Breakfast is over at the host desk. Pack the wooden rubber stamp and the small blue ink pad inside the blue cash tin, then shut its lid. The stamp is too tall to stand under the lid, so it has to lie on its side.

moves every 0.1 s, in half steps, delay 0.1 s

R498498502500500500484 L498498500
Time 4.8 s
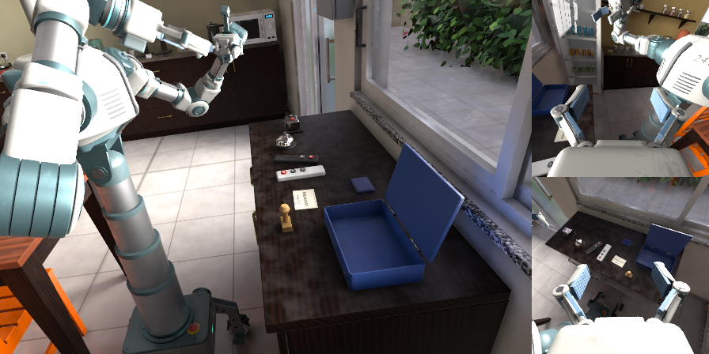C530 R462525417569554548556503417096e425545330 L457542503481507402402491518096e415596576

R510502500
R532510497500502498500
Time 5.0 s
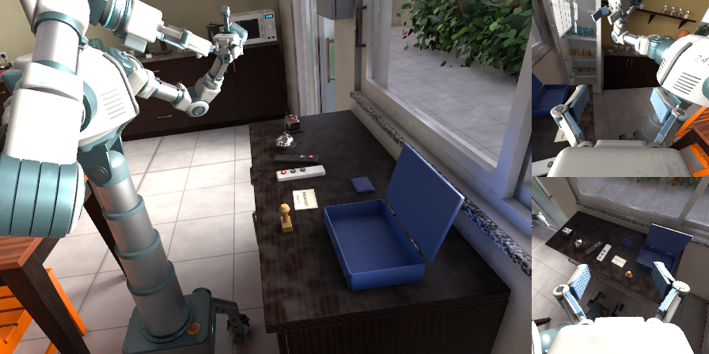C530 R463525418569554548556503417092e425545330 L457542503481507402402491518096e416596576

R554520496502502496500
R570530497502502494500
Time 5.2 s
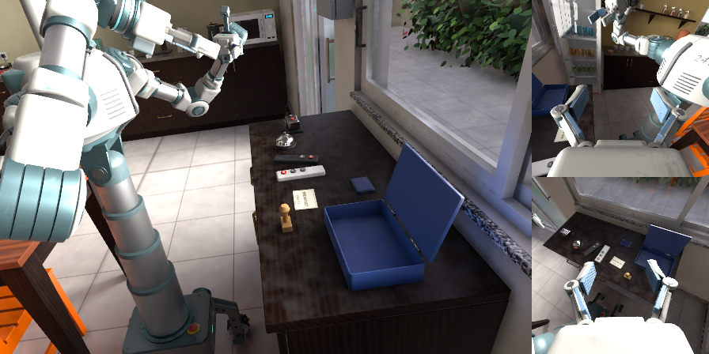C530 R467527417570554548555503417080e425547330 L457542503481507402402491518096e416596576

R576544497502504494500
R578558499502504492500
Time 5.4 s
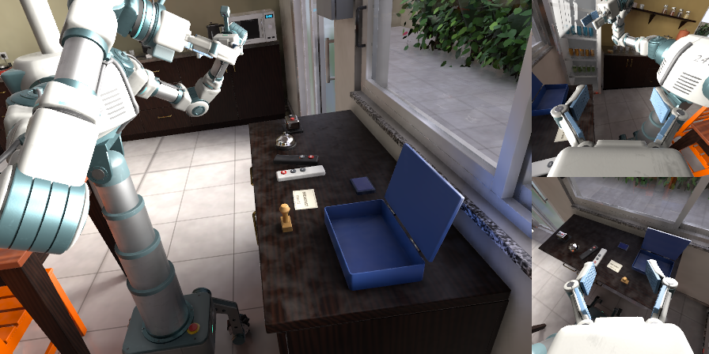C530 R476531417571552548555502416080e424550330 L457542503481507402402491518096e416596576

R572568503502504492500 L496496502
R564578504502504494500
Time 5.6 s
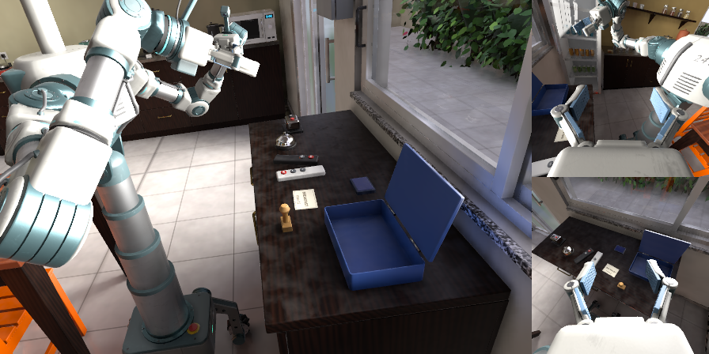C530 R484538417572550547554502416080e423554329 L457542503481507402402491518096e416596576

R552586506502504494500
R542594510502504494500
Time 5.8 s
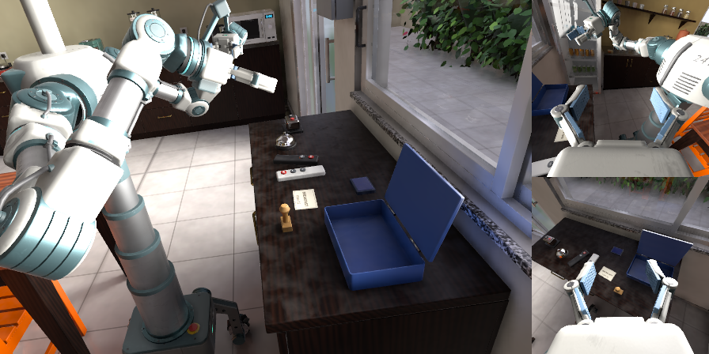C530 R491547417574549547553502415080e422559329 L457542503481507402402491518096e415596576

R530598511502504494500
R521602515502504494500e482544501
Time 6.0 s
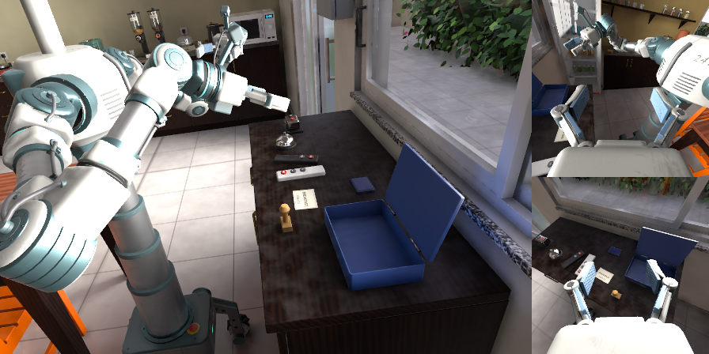C530 R495557418575547546552501414080e420563329 L457542503481507402402491518096e416596576

R511602516502504494500e482544503
R503602518502504492500
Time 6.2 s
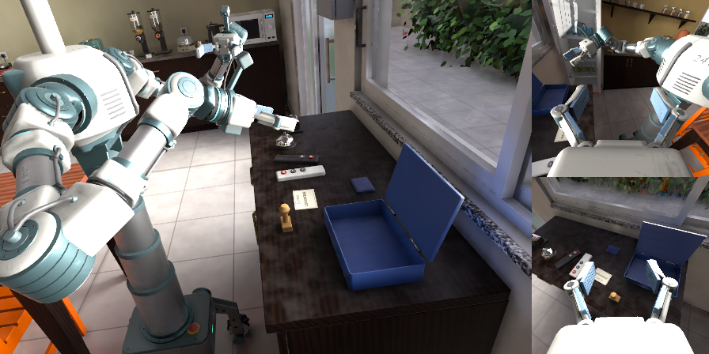C530 R498569420577545546551501414080e418568330 L457542503481507402402491518096e416596576

R493604518502504492500
R483604517502504494500
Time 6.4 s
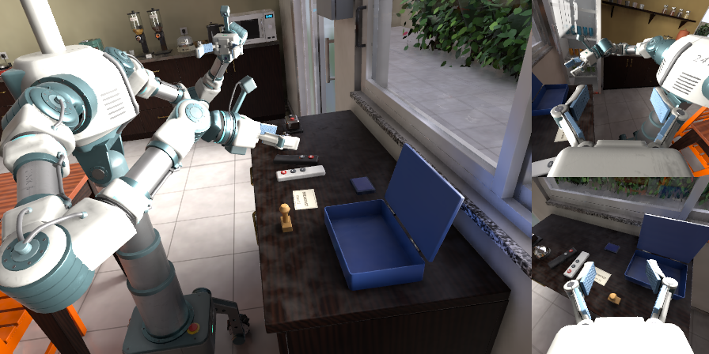C530 R498580422578542545550501413080e416573330 L457542503481507402402491518096e415596576

R477594519502504494500
R475576521502504494500e456600538
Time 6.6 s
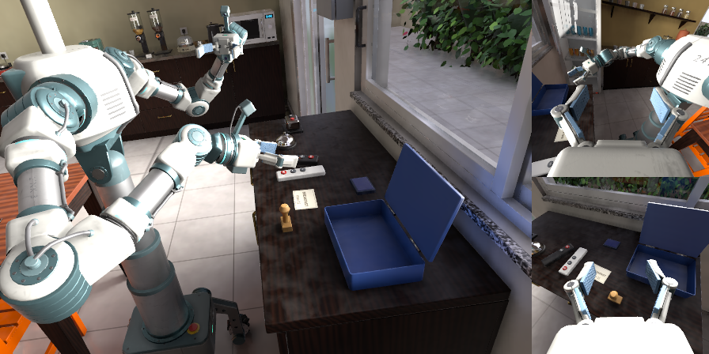C530 R496591424580540545549500413080e412580332 L457542503481507402402491518096e415596576

R475566517e423650575
R475572513502504496500e389674616
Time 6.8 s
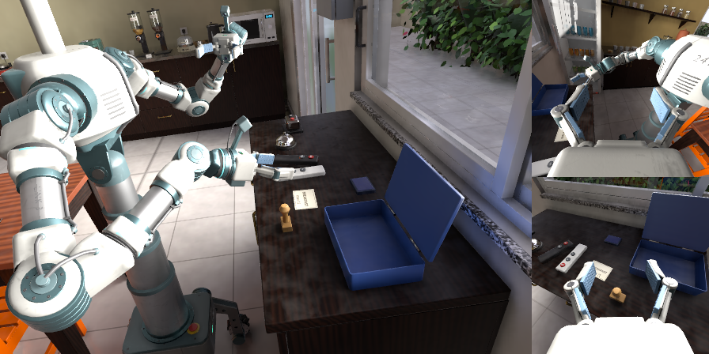C530 R493599426581538545548500412080e408589335 L457542503481507402402491518096e416596576

R478580511502506494500e377654637
R484574509e397606624
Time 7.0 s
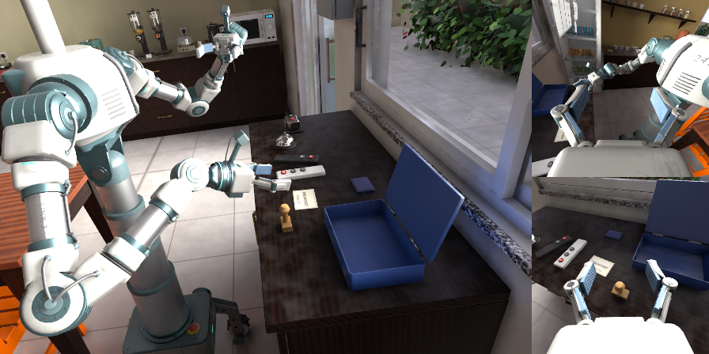C530 R491607427582536544547501412080e396607346 L457542503481507402402491518096e415596576

R494558508500504496500e432560591
R500536506e466530555
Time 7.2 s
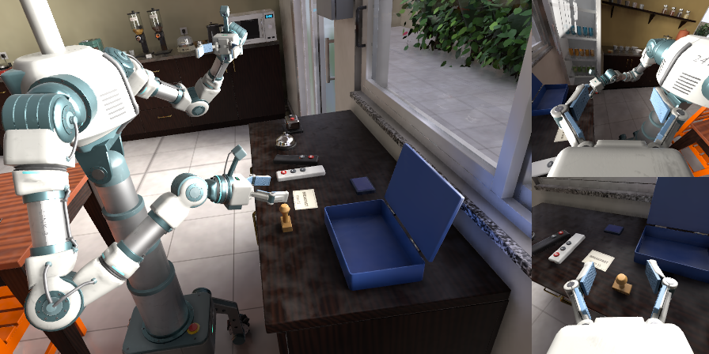C530 R490615428583535543546500411080e385619359 L457542504481507402402491518096e416596576

hold
L498498498
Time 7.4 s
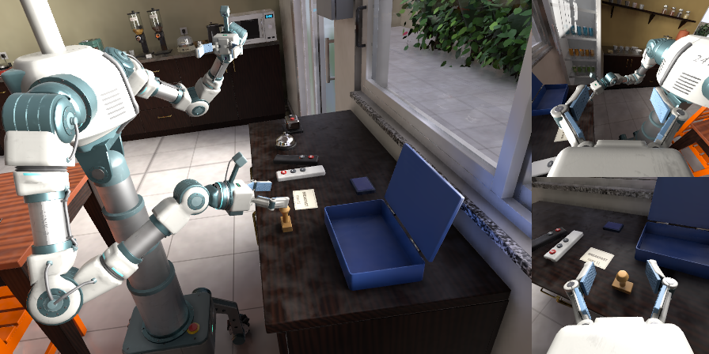C530 R490618429584534542545500411080e380623365 L457542504481507402402491518096e416596576

hold
hold
hold
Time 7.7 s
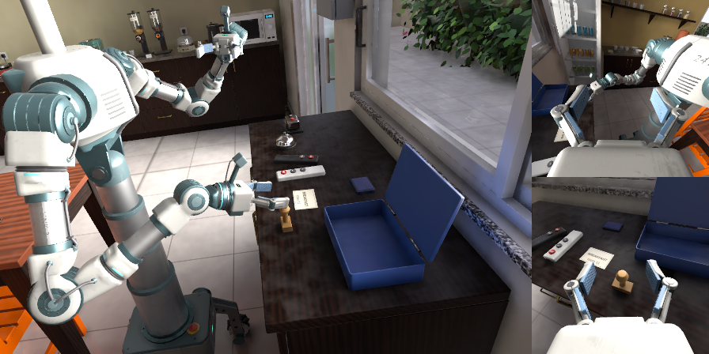C530 R490618429584534542545500411080e380623366 L457542504481507402402491518096e416596576

hold
R498494498
hold
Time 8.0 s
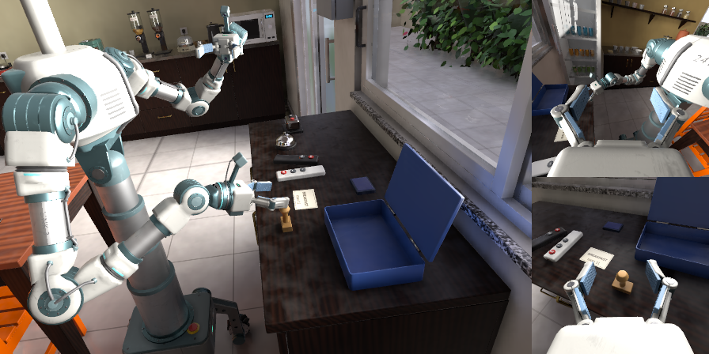C530 R490618429584534542545500411080e380623366 L457542504481507402402491518096e416596576

hold
R498496500
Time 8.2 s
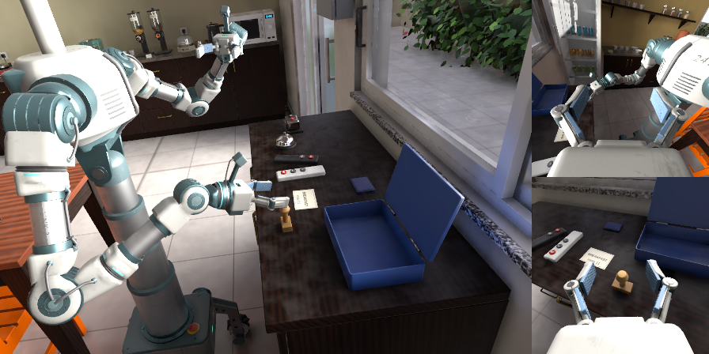C530 R490618429584534542545500411080e380623366 L457542504481507402402491518096e416596576

hold
R500502500500500500476
R502520500e491508520
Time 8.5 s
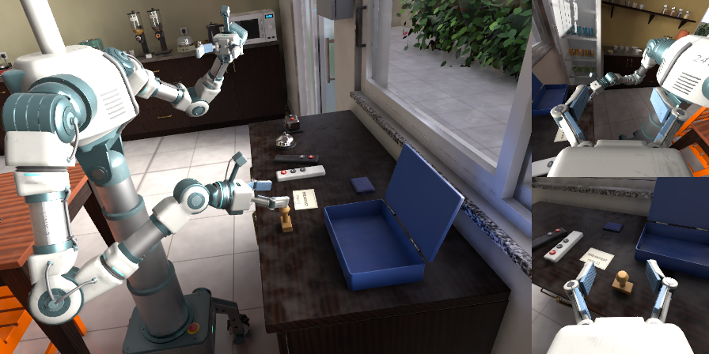C530 R490617429584534542545500411080e380623366 L457542504481507402402491518096e416596576

R506538502e483514533
R508550502e483516537
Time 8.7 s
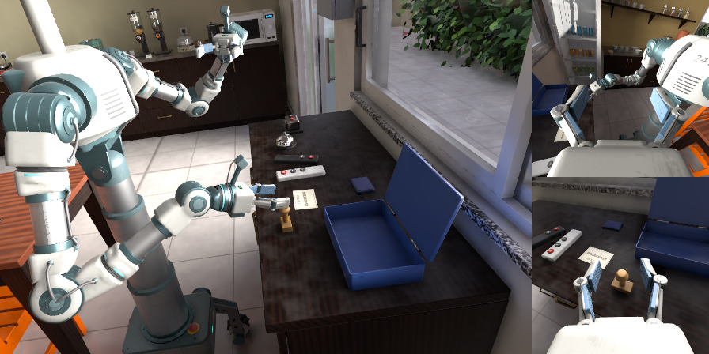C530 R491621429584535542545500411056e379624367 L457542504481507402402491518096e416596576

R508550502e485514533
R504538500e489510526
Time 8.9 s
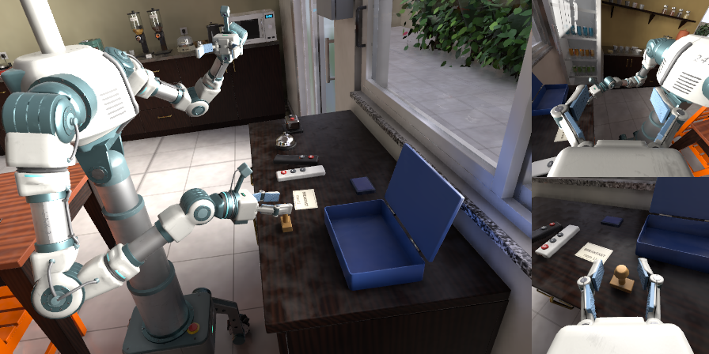C530 R492626430584534543545500411056e377625371 L457542504481507402402491518096e415596576

R502522500e493506518
R500508498e498504510
